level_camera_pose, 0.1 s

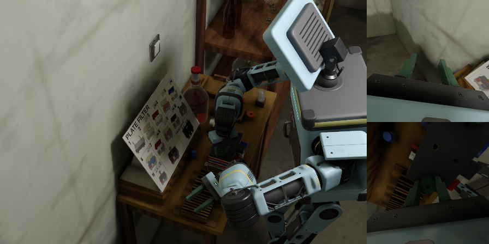R 159 1419 1245, 0 100 1, 93 0 38, 33. L 36 1354 936, -82 38 -43, -47 0 88, 50. Base. Camera 1544, 0 71 71, 100 0 0
R540855561500600501593500538033 L509838484418538457453500588050 B500500500

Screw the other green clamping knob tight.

R540855561501600500566499576045
